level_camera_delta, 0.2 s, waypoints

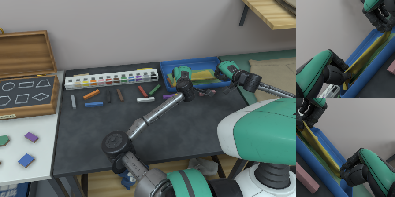R 339 728 873, -10 83 56, -44 -54 72, 0, tips 16 36 123, 22 48 125, 5 45 124, -12 47 122, -28 49 109. L 164 727 837, -9 82 56, -18 54 -82, 0, tips 16 -38 125, 22 -51 126, 2 -47 125, -13 -47 122, -28 -49 109. Base. Camera 1593, 1 72 70, 100 -1 0

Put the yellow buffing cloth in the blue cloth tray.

R500501498500500500500t503532484i496479490m500492495l500500500 L500501499500500500500t505461479i497525487m502510494l500500500
